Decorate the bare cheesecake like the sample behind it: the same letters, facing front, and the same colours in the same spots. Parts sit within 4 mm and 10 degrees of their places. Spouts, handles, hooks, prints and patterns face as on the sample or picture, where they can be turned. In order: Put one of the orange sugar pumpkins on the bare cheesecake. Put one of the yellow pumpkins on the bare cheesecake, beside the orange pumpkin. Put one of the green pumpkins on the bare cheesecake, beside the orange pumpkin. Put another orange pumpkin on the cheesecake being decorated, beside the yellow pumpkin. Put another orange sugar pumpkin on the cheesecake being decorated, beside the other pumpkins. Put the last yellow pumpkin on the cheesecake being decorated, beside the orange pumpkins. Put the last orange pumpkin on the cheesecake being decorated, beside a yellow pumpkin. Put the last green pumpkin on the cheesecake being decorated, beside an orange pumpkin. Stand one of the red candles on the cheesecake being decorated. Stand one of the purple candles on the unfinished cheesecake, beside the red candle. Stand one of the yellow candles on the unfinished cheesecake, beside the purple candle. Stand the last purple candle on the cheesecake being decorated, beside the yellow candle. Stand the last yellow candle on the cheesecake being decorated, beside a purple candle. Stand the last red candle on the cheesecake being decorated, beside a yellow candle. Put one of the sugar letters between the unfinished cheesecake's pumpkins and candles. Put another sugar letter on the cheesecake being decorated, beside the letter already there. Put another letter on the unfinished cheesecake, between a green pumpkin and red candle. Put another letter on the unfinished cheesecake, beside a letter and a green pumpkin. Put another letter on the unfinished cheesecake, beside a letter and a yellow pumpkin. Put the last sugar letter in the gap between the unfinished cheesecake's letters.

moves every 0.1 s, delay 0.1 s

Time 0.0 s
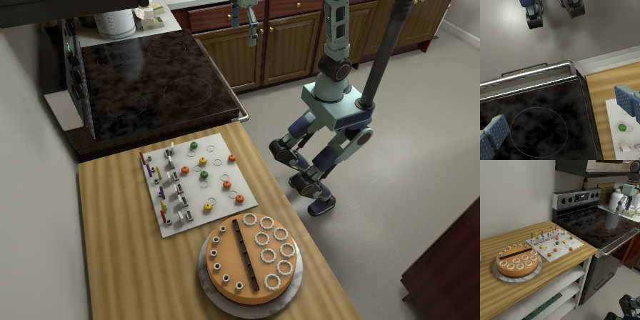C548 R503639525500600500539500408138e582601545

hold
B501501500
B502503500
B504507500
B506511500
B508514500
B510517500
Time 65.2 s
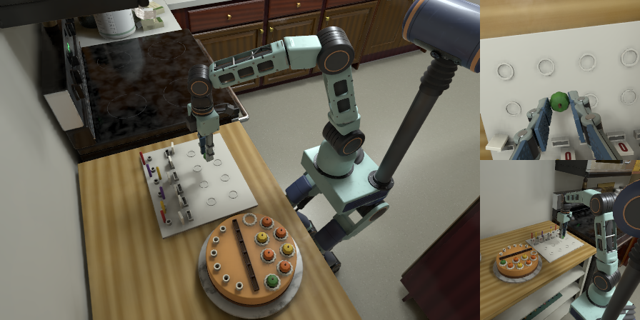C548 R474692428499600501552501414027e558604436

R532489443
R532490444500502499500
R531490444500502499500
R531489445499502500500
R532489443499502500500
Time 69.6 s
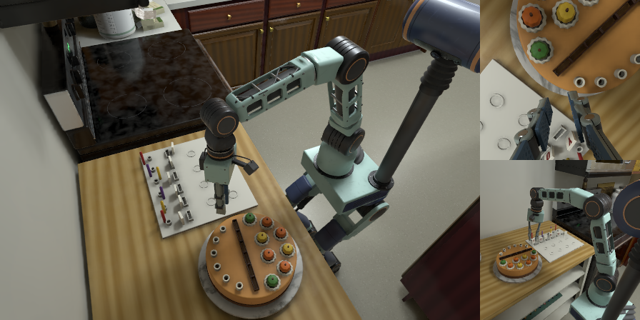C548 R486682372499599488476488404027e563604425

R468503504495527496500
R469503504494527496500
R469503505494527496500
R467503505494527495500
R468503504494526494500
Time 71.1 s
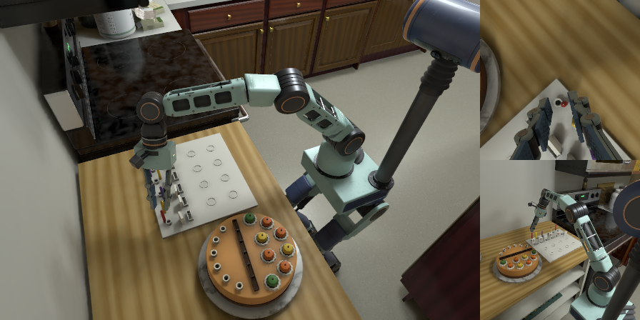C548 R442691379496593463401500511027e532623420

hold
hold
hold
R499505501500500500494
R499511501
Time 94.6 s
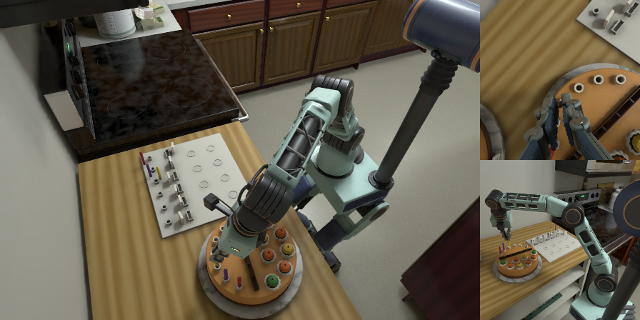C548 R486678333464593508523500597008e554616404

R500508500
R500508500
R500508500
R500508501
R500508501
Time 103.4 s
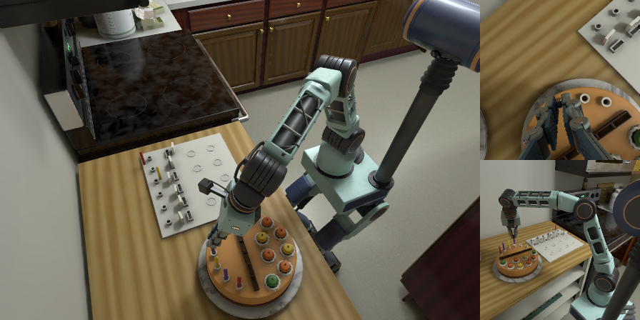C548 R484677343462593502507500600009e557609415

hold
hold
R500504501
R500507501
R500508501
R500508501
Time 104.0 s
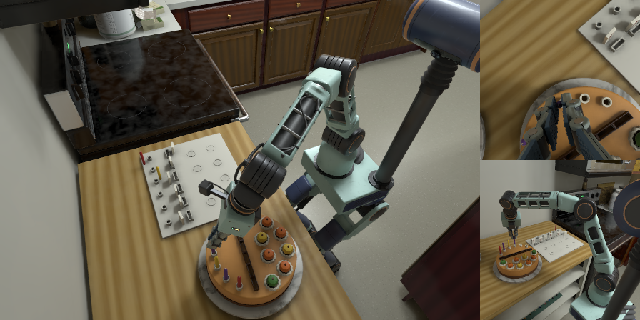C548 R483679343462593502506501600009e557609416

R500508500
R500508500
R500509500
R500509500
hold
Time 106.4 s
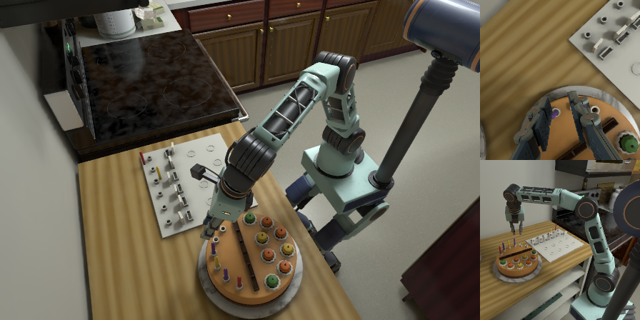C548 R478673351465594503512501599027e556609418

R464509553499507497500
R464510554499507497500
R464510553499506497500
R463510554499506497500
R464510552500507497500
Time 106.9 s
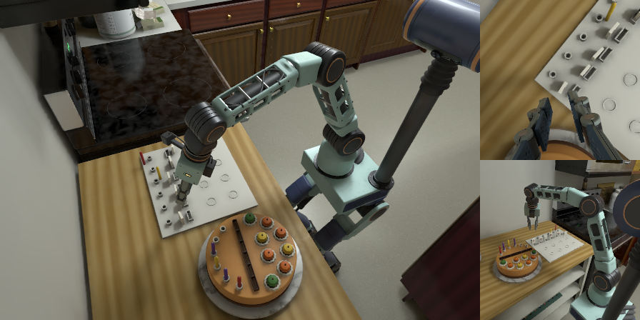C548 R459677379471596505524502597027e551608427

R464510553500507498500
R463510553500507498500
R463510554500507498500
R466512549500507497500
R471515542500506498500
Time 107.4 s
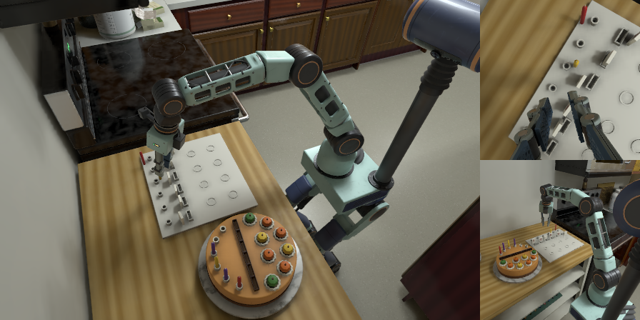C548 R440683408478597508537501593027e539614434

R478517532500506498500
R489516517500505499500
R496512506500503500500
R499505501
hold
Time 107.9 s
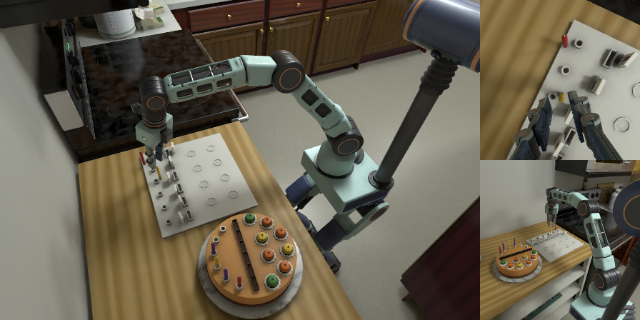C548 R432690420481598509545500590027e530620437

hold
hold
R500506499500500500494
R501511499
R501516500
R500517500
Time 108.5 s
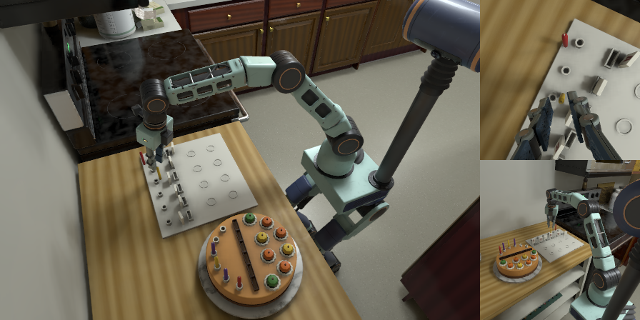C548 R432693420481598509545500589021e530620437

R500516500
R500512500
R500506501
hold
hold
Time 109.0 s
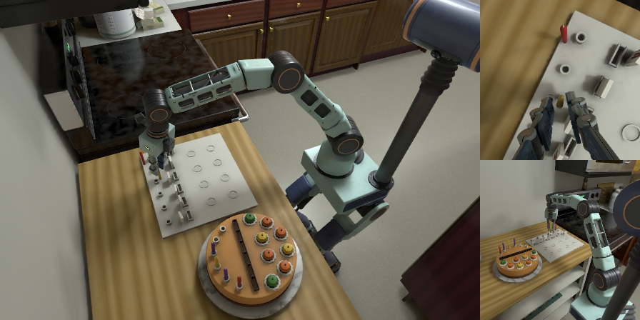C548 R432700420481598509545500590021e529621437

R500500500500500500487
hold
hold
hold
hold
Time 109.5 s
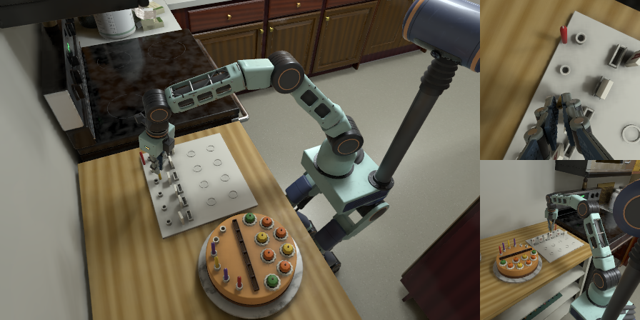C548 R432700420481598509545500590009e529621437

R500500500500500500497
hold
hold
R500492500
R501483498
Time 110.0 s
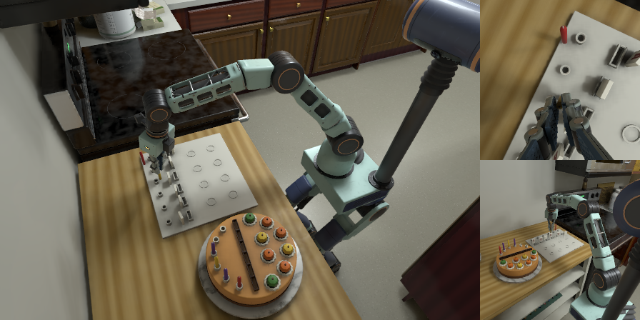C548 R432700420481598509545500589008e529621437

R507472491
R514467482
R525470468500499500500
R534478456
R538485450501499499500
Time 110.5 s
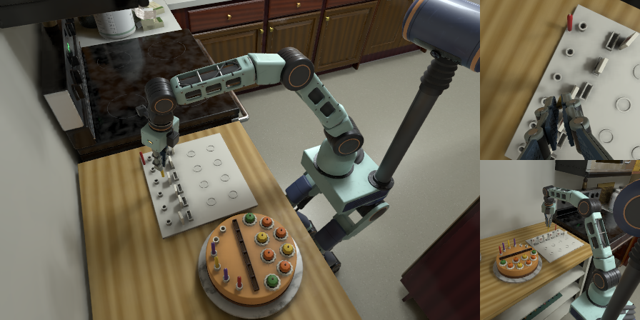C548 R440685410481598509544501590008e534617435

R538488450
R538489451500499499500
R539488450
R539489450500499500500
R538489450500499500500
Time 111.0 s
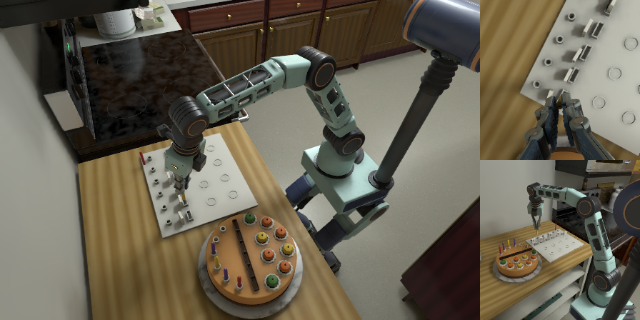C548 R461678382481598509543500590008e545611427

R539488449
R538490452500499499500
R534495457
R528501463500499499500
R516508478
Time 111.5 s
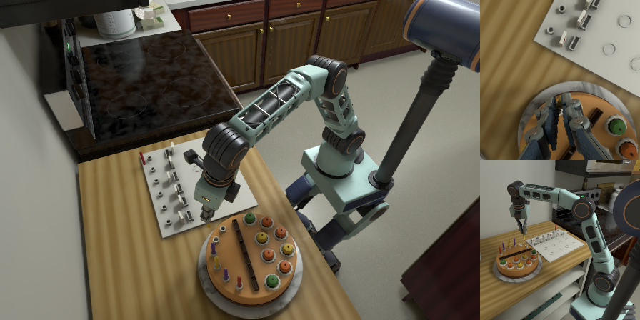C548 R481674356481598509541499591008e551611417

R507511490499499500500
R502507498
R501502500
R500500500
hold
hold
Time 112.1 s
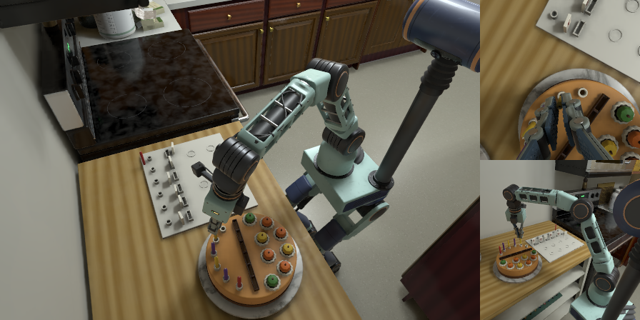C548 R484677352481598508540500592008e552612415

hold
R500504501
R500508501
R499508501
R499508500
R500508500
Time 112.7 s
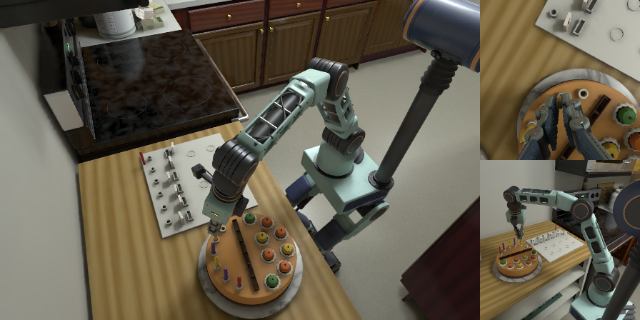C548 R484679352481598508540500592008e552611415

R500508500
R500509500
R500508501
R500506501
hold
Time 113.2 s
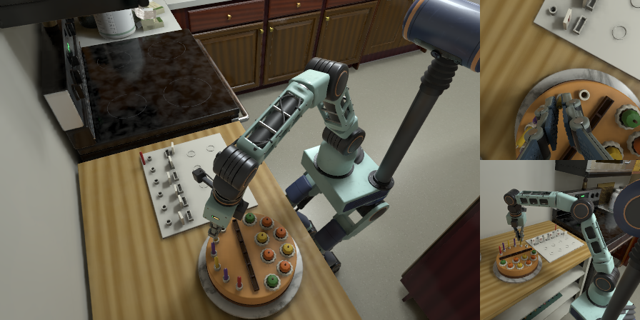C548 R484683352481598508540500592008e552611416

R500503500
hold
R500500500500500500500
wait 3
R500500500500500500510
hold
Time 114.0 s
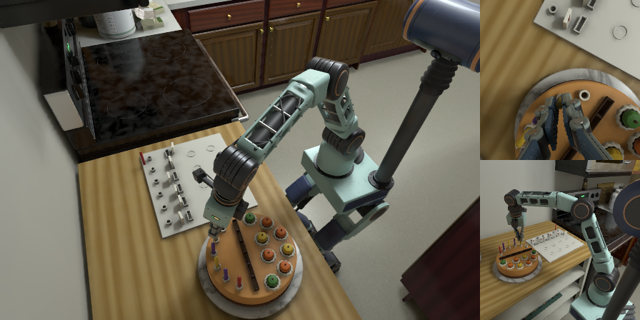C548 R484683352480598508540501592008e552611416

hold
hold
hold
R500495500
R500488501501501499508
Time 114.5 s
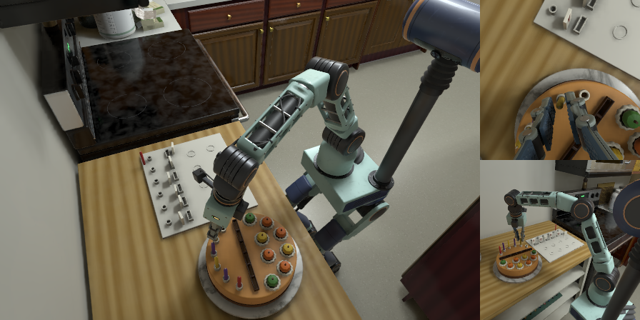C548 R484683352481598508540501592019e552611416

R498479503498505500500
R494473507495512502500
R484478520492520503500
R473492533489525503500
R463502545487528503500
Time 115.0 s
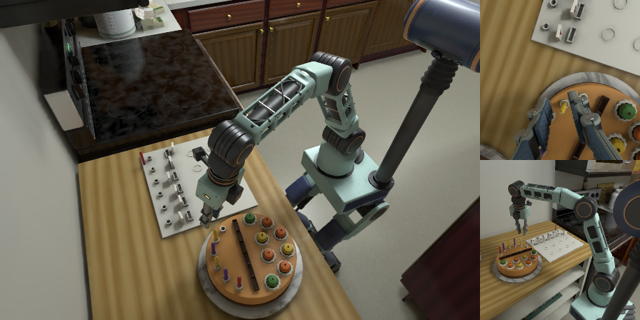C548 R479673358479598504559510580027e553610418

R461506549487527502500
R459508550487527502500
R458509550487526501500
R459508550487525501500
R459509551487525500500
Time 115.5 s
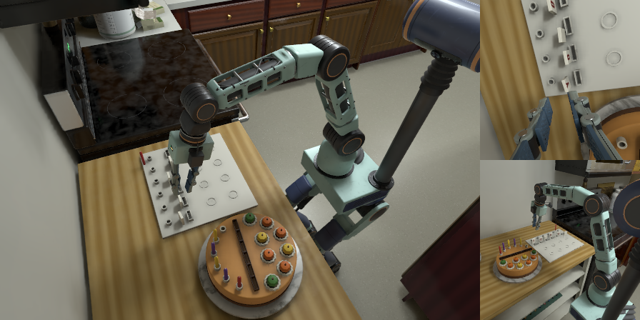C548 R457676385475596491589527537027e554606431

R459509552486525499500
R458508551485525499500
R459508550486525498500
R458508551486525497500
R458509551485525497500
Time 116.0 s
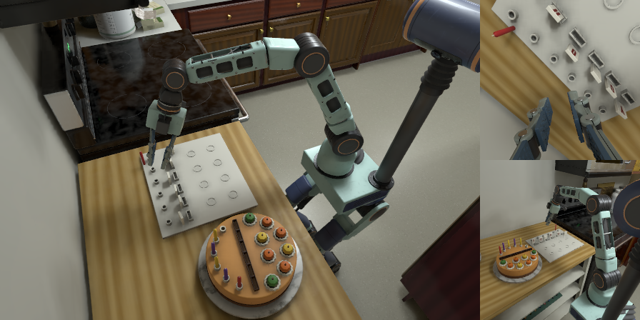C548 R435681413470593479595527485027e544610440

R459509551484526496500
R464511545484526495500
R470515537484527495500
R480516524486523495500
R490514512490517496500
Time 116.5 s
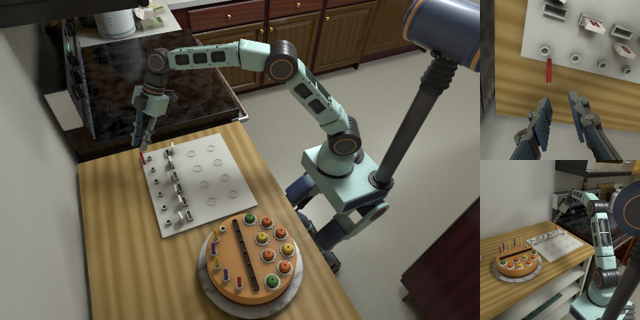C548 R417688437466588467577506436027e529621451

R497509503495509498500
R500504500
R501501500500501501500
hold
R500499500
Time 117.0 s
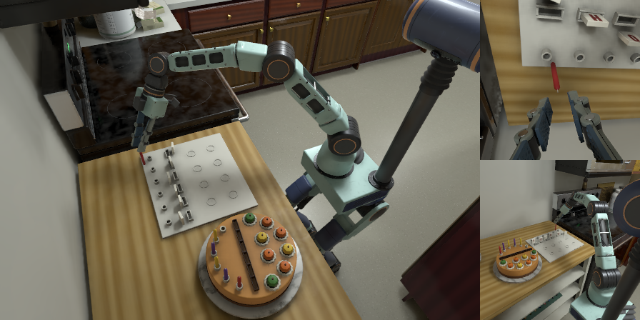C548 R415691438463586465569500427027e528622453

R500500500500499500494
R500504499
R501510500
R501515500
R500518500
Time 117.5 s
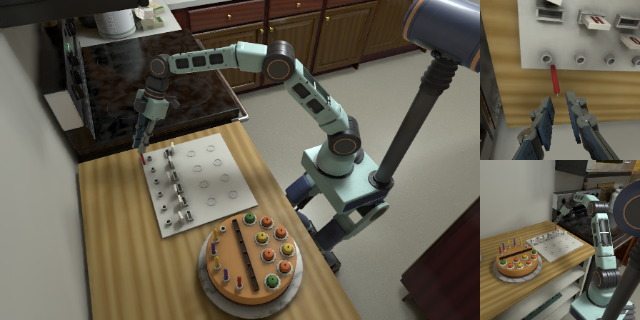C548 R415694438464586465569500428021e528622453

R500517500
R500514500
R500508500
hold
hold
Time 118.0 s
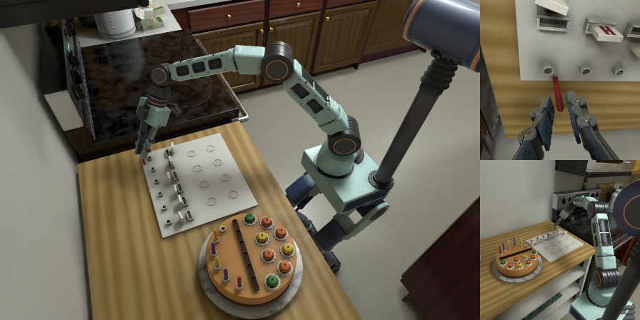C548 R415701438464586465569500428021e527623454

R500499500500501500487
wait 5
R500501500500500500497
hold
hold
hold
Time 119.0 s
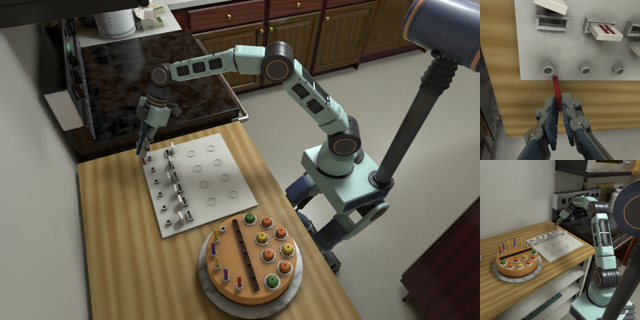C548 R415700438463586465569500427009e527623454

hold
hold
hold
R500493500
R501486499501499499500
R506476493
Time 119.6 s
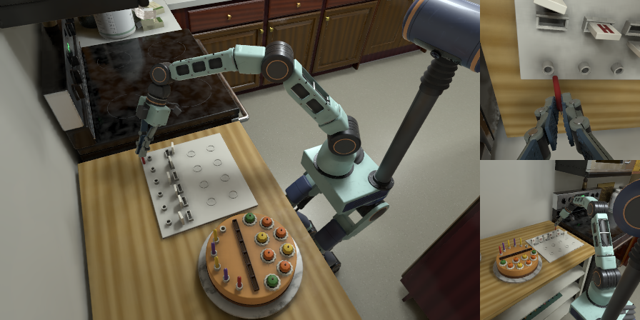C548 R415699438464586465569500427008e527623454

R513474486
R525476474
R536484463500499500500
R541487457
R542488457
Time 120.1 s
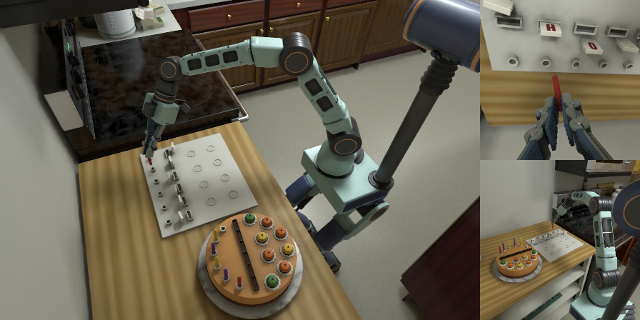C548 R428687425464587465570500428008e538614449

R542489456500499499500
R542490457
R543490456500499499500
R543489456500499500500
R542489457
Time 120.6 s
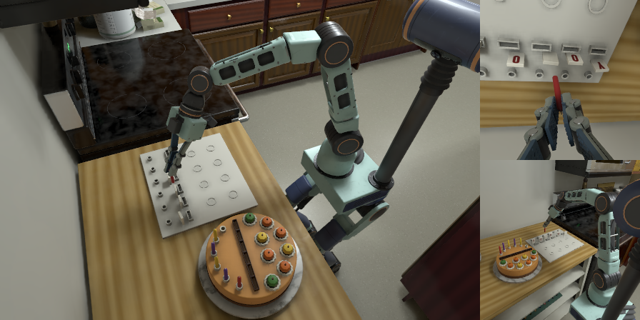C548 R451681401464587465570500429008e558603442

R542489456500498499500
R541489457
R542490457
R542489457500499499500
R540490458
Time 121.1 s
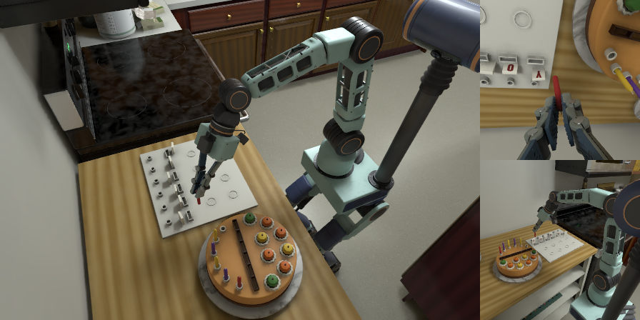C548 R474675377465587465571500430008e575599440

R535496464
R529503470500499500500
R517508482
R507511492499499499500
R502508498
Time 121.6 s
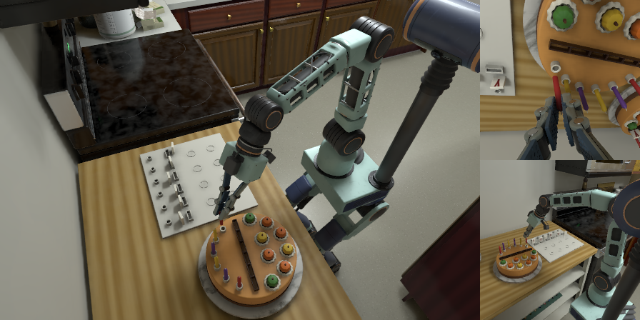C548 R488676362465587465572501431008e581598440

hold
hold
hold
R500504501
R501507501
R501509501
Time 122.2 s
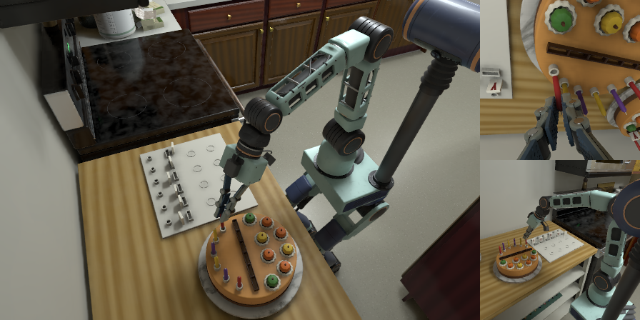C548 R489678362466587463573500431008e581598440

R500508500
R500508500
R500508500
R500508500
R500508500
